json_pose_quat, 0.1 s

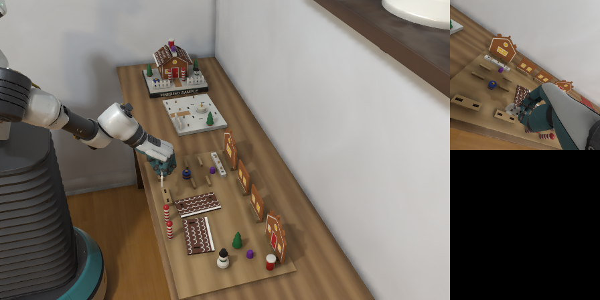R 519 -301 128, 1 0 -100, 98 -18 1, 1, tips 15 39 124, 24 54 125, 6 55 125, -10 43 56, -22 41 51. Base. Camera 382 -1287 955, 25 76 -60, 96 -29 3
{"arm": {"position": [0.519, -0.301, 0.128], "rotation": [0.001, 0.768, 0.640, 0.004], "gripper": 0.001, "thumb": [0.015, 0.039, 0.124], "index": [0.024, 0.054, 0.125], "middle": [0.006, 0.055, 0.125], "ring": [-0.010, 0.043, 0.056], "little": [-0.022, 0.041, 0.051]}, "base": [0.000, 0.000, 0.000]}

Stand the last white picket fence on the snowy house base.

{"arm": {"position": [0.516, -0.303, 0.135], "rotation": [0.000, 0.781, 0.624, 0.004], "gripper": 0.000, "thumb": [0.016, 0.053, 0.119], "index": [0.022, 0.048, 0.123], "middle": [0.005, 0.048, 0.122], "ring": [-0.010, 0.042, 0.056], "little": [-0.021, 0.041, 0.052]}}
